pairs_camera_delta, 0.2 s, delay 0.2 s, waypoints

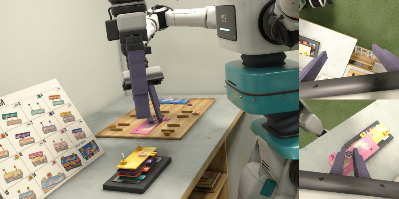R 16 58 1183, 29 90 -34, -93 18 -31, 21. L -17 5 726, 11 97 23, 8 22 -97, 128. Base. Camera 462, -11 -97 -23

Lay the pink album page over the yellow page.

R: position x=-32 y=+19 z=-86 rotation rx=-1.0 ry=-0.4 rz=-0.2 grip=-4 | L: position x=+1 y=-1 z=+0 | base forward=+0 left=+0 turn_left=+0.0
